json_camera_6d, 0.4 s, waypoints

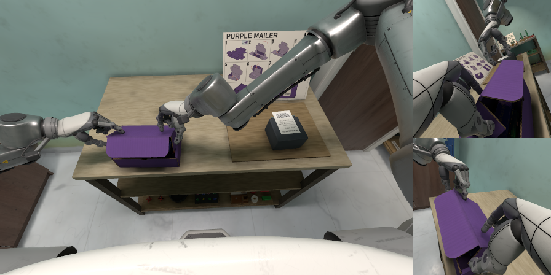R -122 -10 579, -25 72 65, -73 -58 36, 34, tips 13 16 134, 16 85 135, 7 47 80, -10 44 71. L -316 1 612, 51 40 76, -75 63 17, 35, tips 13 -16 134, 16 -87 135, 7 -47 80, -11 -44 71. Base. Head -3 56. Camera 1473, 0 -55 -83
{"right": {"position": [-0.122, -0.010, 0.579], "rotation": [-0.641, 0.382, -0.665, -0.726, -0.584, 0.364], "gripper": 0.034, "thumb": [0.013, 0.016, 0.134], "index": [0.016, 0.085, 0.135], "middle": [0.007, 0.047, 0.080], "ring": [-0.010, 0.044, 0.071]}, "left": {"position": [-0.316, 0.001, 0.612], "rotation": [0.414, 0.661, -0.626, -0.753, 0.635, 0.172], "gripper": 0.035, "thumb": [0.013, -0.016, 0.134], "index": [0.016, -0.087, 0.135], "middle": [0.007, -0.047, 0.080], "ring": [-0.011, -0.044, 0.071]}, "base": [0.000, 0.000, 0.000], "head": [-0.050, 0.982]}

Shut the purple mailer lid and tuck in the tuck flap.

{"right": {"position": [-0.125, -0.014, 0.574], "rotation": [-0.722, 0.153, -0.675, -0.635, -0.532, 0.560], "gripper": 0.035, "thumb": [0.012, 0.016, 0.134], "index": [0.016, 0.085, 0.135], "middle": [0.007, 0.047, 0.080], "ring": [-0.010, 0.044, 0.072]}, "left": {"position": [-0.316, 0.002, 0.612], "rotation": [0.413, 0.661, -0.626, -0.754, 0.634, 0.172], "gripper": 0.034, "thumb": [0.012, -0.015, 0.134], "index": [0.017, -0.084, 0.135], "middle": [0.007, -0.047, 0.081], "ring": [-0.011, -0.043, 0.071]}, "base": [0.000, 0.000, 0.000], "head": [-0.052, 0.980]}
